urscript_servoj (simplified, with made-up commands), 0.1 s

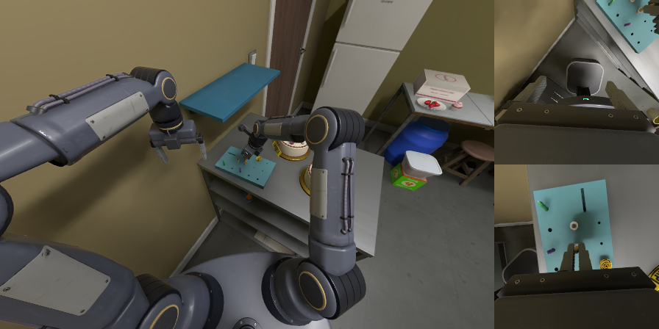R joints -12 48 -6 81 0 38 -45, 603 -79 85, 24 29 -92, 78 -63 0, 7. L joints -28 16 -5 87 -17 86 26, 424 138 309, 0 0 -100, 0 -100 0, 110. Torso joints 535. Base. Camera 49 -10 694, 63 -9 -77, -13 -99 0
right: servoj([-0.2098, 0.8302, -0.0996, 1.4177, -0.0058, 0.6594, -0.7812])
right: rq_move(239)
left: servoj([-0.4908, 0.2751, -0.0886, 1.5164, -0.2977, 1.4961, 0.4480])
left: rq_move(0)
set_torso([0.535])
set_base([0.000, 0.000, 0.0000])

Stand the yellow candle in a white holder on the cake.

right: servoj([-0.2043, 0.8417, -0.0978, 1.4206, -0.0054, 0.6454, -0.7847])
right: rq_move(255)
set_base([0.000, 0.000, -0.0003])
